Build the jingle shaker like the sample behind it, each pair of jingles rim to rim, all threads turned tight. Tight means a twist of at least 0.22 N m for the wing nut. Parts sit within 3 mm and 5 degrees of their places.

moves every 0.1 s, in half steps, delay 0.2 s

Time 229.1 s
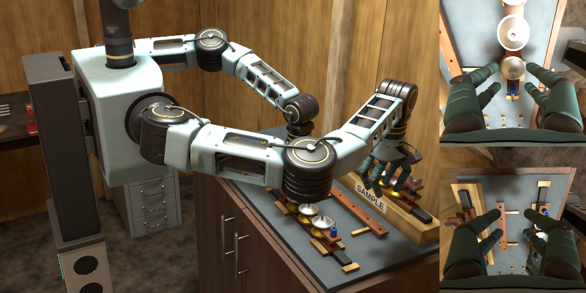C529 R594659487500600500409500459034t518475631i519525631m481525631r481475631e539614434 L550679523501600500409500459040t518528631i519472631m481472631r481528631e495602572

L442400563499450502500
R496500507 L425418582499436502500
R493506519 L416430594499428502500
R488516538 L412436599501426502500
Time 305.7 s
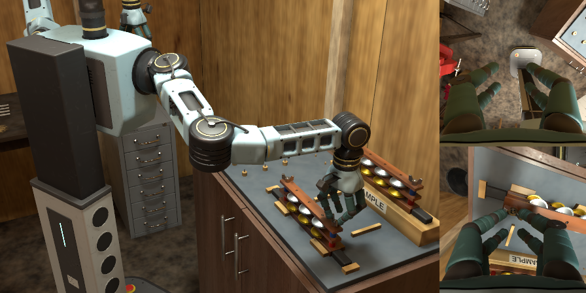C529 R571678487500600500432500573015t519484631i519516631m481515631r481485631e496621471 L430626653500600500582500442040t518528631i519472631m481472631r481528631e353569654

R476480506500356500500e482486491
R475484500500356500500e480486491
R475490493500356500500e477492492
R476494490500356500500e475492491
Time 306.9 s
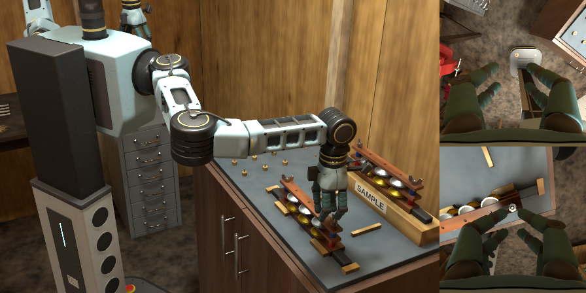C529 R563674483500600500522500402014t519484631i519515631m481515631r481485631e488615468 L430625653500600500582500442040t518528631i519472631m481472631r481528631e353569654

R516514486498356499500e515496504
R515518489498372499500e515498504
R503518497500454500500e506504502
R491512504500540500500e496504499
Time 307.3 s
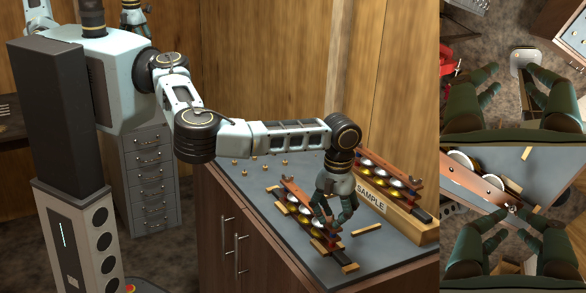C529 R565676480500600500589500455014t519484631i519515631m481515631r481485631e489614468 L430626653500600500582500442040t518528631i519472631m481472631r481528631e353568654

R488506505500564500500
R491502504500542500500
hold
hold
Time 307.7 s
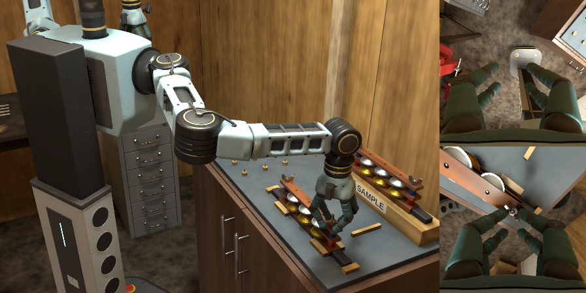C529 R565678480500600500584500446014t519484631i519515631m481515631r481485631e490615468 L430626653500600500582500442040t518528631i519472631m481472631r481528631e353568654

hold
R493498504500548500500
R487498511501598498500e492506498
R485498517501632498500e488514499
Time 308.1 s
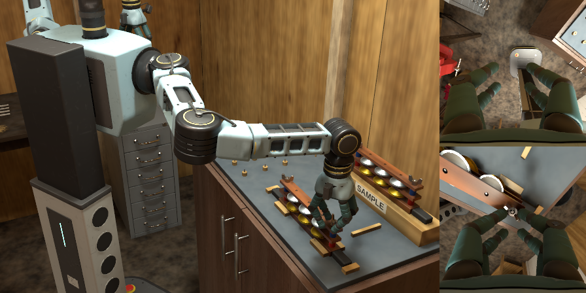C529 R565678480500600500582500442014t519484631i519515631m481515631r481485631e490615468 L430626653500600500582500442040t518528631i519472631m481472631r481528631e353568654

R488498522501642498500e490516499
R492498523500644500500e498512501
R498498524500644500500e506508502
R504498524500644500500e509512504
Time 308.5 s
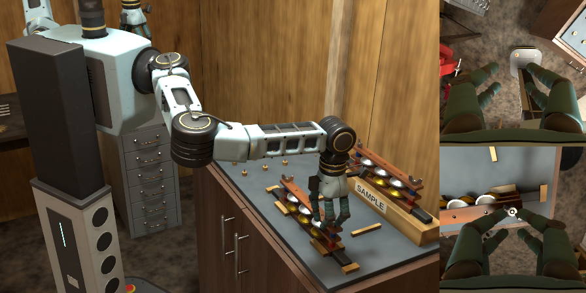C529 R563678483500600500517500401015t519484631i519516631m481515631r481485631e488616468 L430626653500600500582500442040t518528631i519472631m481472631r481528631e353568654

R509498521500644500500e513514505
R514498518501644498500e517512506
R515498514501644498500e519512507
R518498509501646498500e519510507
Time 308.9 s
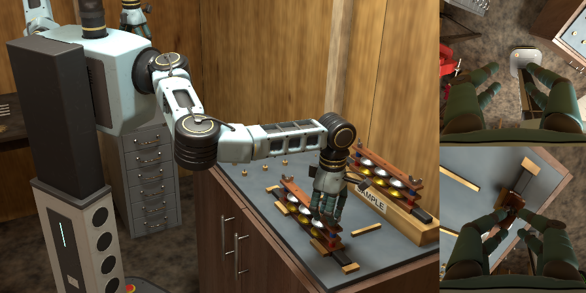C529 R564678487500600500434500425016t519484631i519516631m481515631r481485631e489618469 L430626653500600500582500442040t518528631i519472631m481472631r481528631e353568654

R519498505500646500500t500501500e522512510
R521498499500644500500e522512510
R520498495500644500500e518510509
R519498491501644498500e516512508
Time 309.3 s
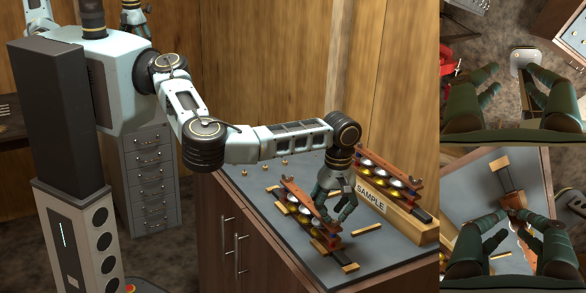C529 R568678489500600500400500504016t519484631i519516631m481515631r481485631e493620470 L430626653500600500582500442040t518528631i519472631m481472631r481528631e353569654

R514498487501628498500e511512507
R503494495501546498500e503506503
R490488506500452500500i500498500
R482480512500386500500i500498499e489486493
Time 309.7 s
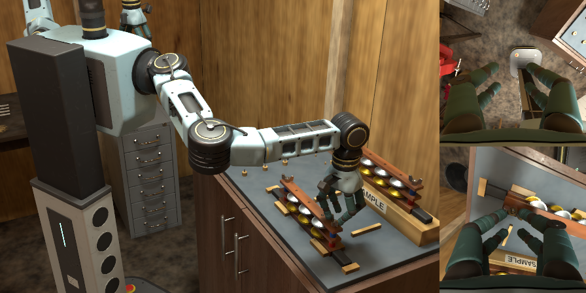C529 R571678487500600500434500576016t519485631i519516631m481515631r481485631e496622472 L430626653500600500582500442040t518528631i519472631m481472631r481528631e353569654

R477478510500362500500e486482490
R474480506500356500500i500500499e482488491
R473484499500356500500i500501500e480488491
R475490493500356500500e480486491
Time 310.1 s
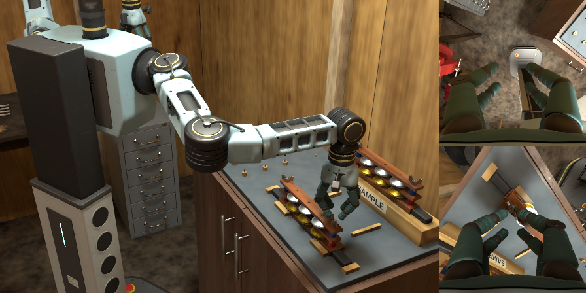C529 R568675489500600500402500521013t519485631i519515631m481515631r481485631e494621471 L430626653500600500582500443040t518528631i519472631m481472631r481528631e353569654

R478494490500356500500t500499500e479490492
R479496486500356500500e481490493
R484498483500356500500e483486494
R487500478500356500500e487488495
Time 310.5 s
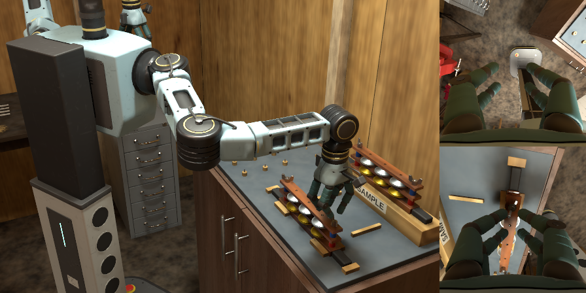C529 R564674488500600500422500437014t519485631i519515631m481515631r481485631e490618469 L430626653500600500582500442040t518528631i519472631m481472631r481528631e353569654

R492498477498356499500e493488496
R498498477500356500500e497488497
R502500478500356500500e500494500
R508502479500356500500e506496502
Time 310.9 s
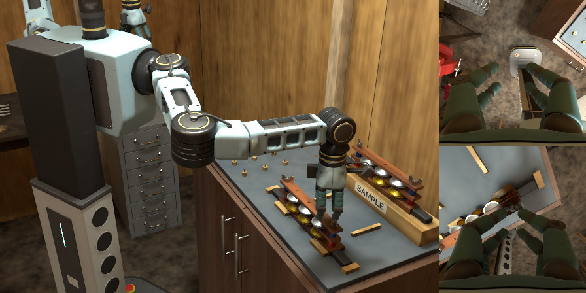C529 R563674484500600500511500401015t519484631i519515631m481515631r481485631e488616468 L430626653500600500582500443040t518528631i519472631m481472631r481528631e353569654

R511508480500356500500e510494503
R514514485498356499500e514496504
R515518489498372499500e515498504
R505518497500454500500
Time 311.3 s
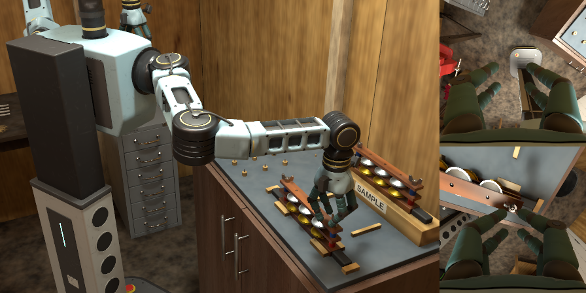C529 R565675480500600500584500446015t519484631i519515631m481515631r481485631e489615468 L430626653500600500582500442040t518528631i519472631m481472631r481528631e353568654

R491514504500548500500
R481508509501614498500e488506497
R479502515501638498500e482514497
R483498518500642500500e486516498
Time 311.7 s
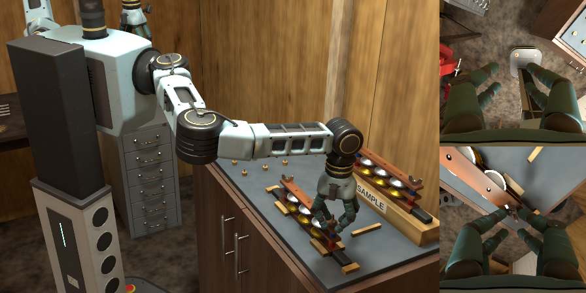C529 R565678480500600500587500450015t519484631i519515631m481515631r481485631e490615468 L430626653500600500582500442040t518528631i519472631m481472631r481528631e353569654

R488498522500644500500e492514500
R492500523500644500500t500501500e498512501
R498498522500644500500e503512503
R503498521501644498500e509512504
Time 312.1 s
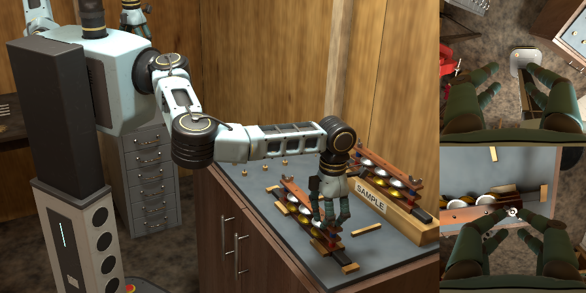C529 R563678483500600500517500401016t519484631i519516631m481515631r481485631e488617468 L430626653500600500582500442040t518528631i519472631m481472631r481528631e353569654

R509498521501644498500e513514505
R512498518501646498500e517512506
R515498514502646501500i500499501e521512508
R518498509502644501500e520514509
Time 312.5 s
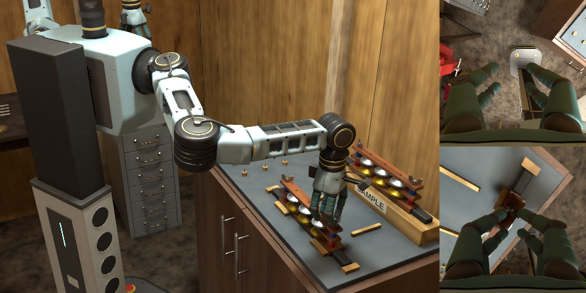C529 R564678487500600500434500424016t518484631i519516631m481515631r481485631e489619469 L430626653500600500582500442040t518528631i519472631m481472631r481528631e353568654

R521500506500644500500e522512510
R521500499500644500500i500498500e520512509
R520500495500644500500e518512509
R519498491501644498500t500502499i500498499e514512508
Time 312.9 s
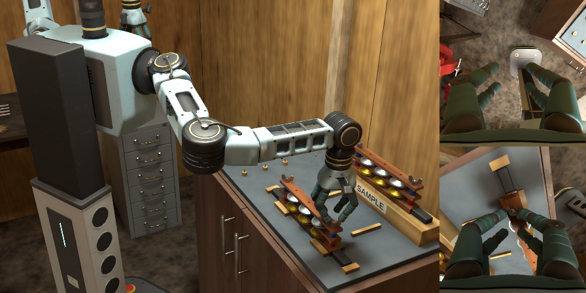C529 R568678489500600500400500504016t518484631i519516632m481515631r481485631e493621470 L430626653500600500582500442040t518528631i519472631m481472631r481528631e353568654

R514498487501628498500e511512507
R503492495500546500500e503504503
R490488506498452499500t501501500i500498499e497492497
R482482512498386499500e489488493
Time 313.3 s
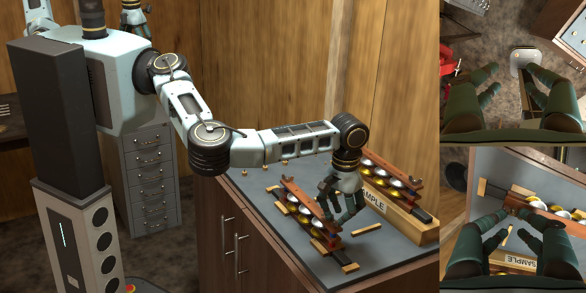C529 R571678487500600500434500575015t518485631i519516632m481515631r481485631e496624472 L430626653500600500582500442040t518528631i519472631m481472631r481528631e353569654

R477478510500362500500e484482490
R474480506500358500500t500499500i500500499e482482489
R473484499500356500500i500501500e480486491
R475490493500356500500e480486491
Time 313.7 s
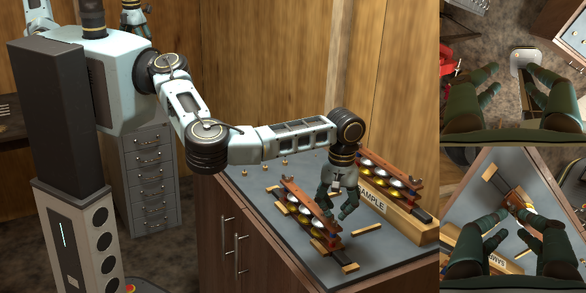C529 R568676489500600500402500521013t519486631i519515631m481515631r481485631e494622471 L430626653500600500582500443040t518528631i519472631m481472631r481528631e353569654

R478494490500356500500e479490492
R479496486500356500500e481490493
R484498483500356500500e483488494
R487500478500356500500e485488494
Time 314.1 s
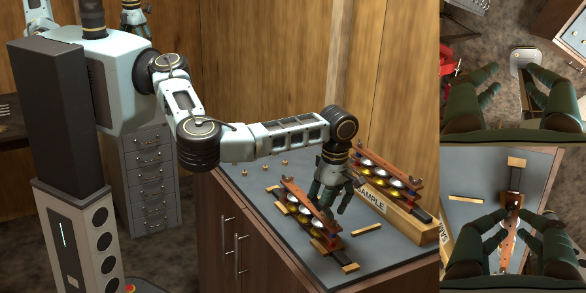C529 R564674487500600500429500429014t519485631i519515631m481515631r481485631e489619469 L430626653500600500582500442040t518528631i519472631m481472631r481528631e353568654

R492498477500356500500e491486496
R496498476498356499500e497488497
R502498478498356499500e502486499
R508502479500356500500e508488500
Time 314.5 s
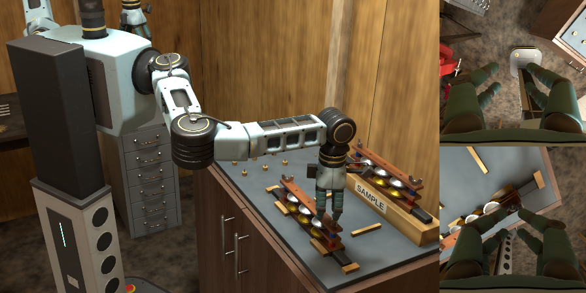C529 R563674484500600500500500400014t519485631i519515631m481515631r481485631e488617468 L430626653500600500582500442040t518528631i519472631m481472631r481528631e353568654

R513508483500356500500e510494503
R516514486500356500500e515498504
R515518489498372499500e517498505
R503518495498454499500e506502502
